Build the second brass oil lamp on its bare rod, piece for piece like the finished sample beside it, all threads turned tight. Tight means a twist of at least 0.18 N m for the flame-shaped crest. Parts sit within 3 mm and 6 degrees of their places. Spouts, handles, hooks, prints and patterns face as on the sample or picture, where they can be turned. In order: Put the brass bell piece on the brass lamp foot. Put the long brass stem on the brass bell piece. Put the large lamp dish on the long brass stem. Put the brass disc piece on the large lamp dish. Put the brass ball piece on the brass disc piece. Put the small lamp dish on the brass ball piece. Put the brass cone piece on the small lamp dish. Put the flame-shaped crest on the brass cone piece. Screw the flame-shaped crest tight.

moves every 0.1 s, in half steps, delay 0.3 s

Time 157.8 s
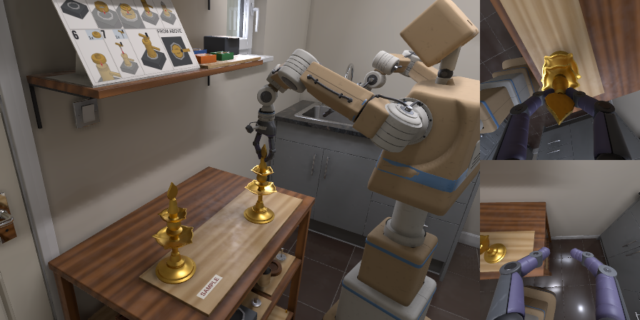C524 R604597598442571541557500582032t500475646i500524646e683541601 L530624531501600500447501585015t500516645i500485646e546536480

L501496494503618500500e500502503
L501496494502618499500e500504500
L502496496502616499500
L502496496502618499500
L502496496502618499500
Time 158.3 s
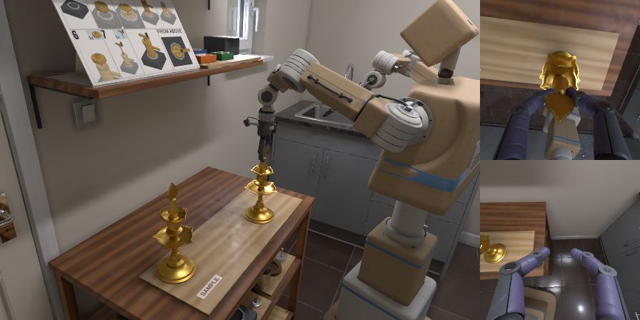C524 R604597598442571541557500582032t500475646i500524646e683541601 L530624531500600499547501588015t500517645i500485646e546536480

L501496494502612499500
L501496494502572499500
L502496496502530499500
hold
hold
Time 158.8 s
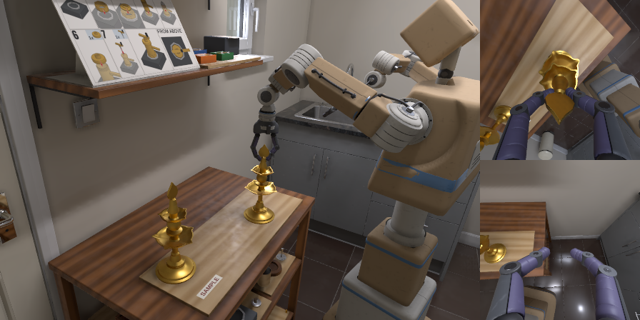C524 R604597597442571541557500582032t500475646i500524646e683541601 L530624531500600499600500507015t500516645i500485646e548533480

hold
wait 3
Lt500494498i500509497
L502496496500492500500t500501500i500501500
L502496496500456500500t500502500i500498500
L502496496500416497500t500504500i500496500e488528504
